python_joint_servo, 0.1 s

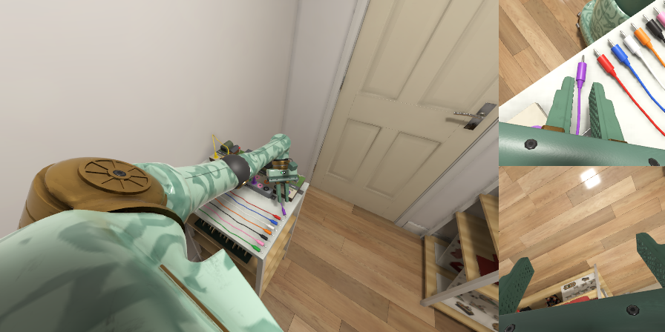R joints 18 140 -10 122 162 -87 39, 294 -399 420, 0 0 -100, 0 100 0, 110. L joints 53 23 -18 30 108 -137 98, 480 319 49, -35 -52 -78, -84 55 1, 18. Torso joints 417. Base. Head 50 42. Camera 95 64 621, 48 57 -67, 77 -64 0
right.servo_j([0.306, 2.447, -0.180, 2.135, 2.828, -1.511, 0.679])
right.gripper.move(0.110)
left.servo_j([0.931, 0.407, -0.308, 0.528, 1.883, -2.383, 1.712])
left.gripper.move(0.018)
torso.move(0.417)
base.move(0.000, 0.000, 0.000)
head.move(0.875, 0.732)

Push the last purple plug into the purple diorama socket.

right.servo_j([0.305, 2.447, -0.180, 2.134, 2.829, -1.512, 0.679])
left.servo_j([0.926, 0.408, -0.309, 0.540, 1.880, -2.378, 1.713])
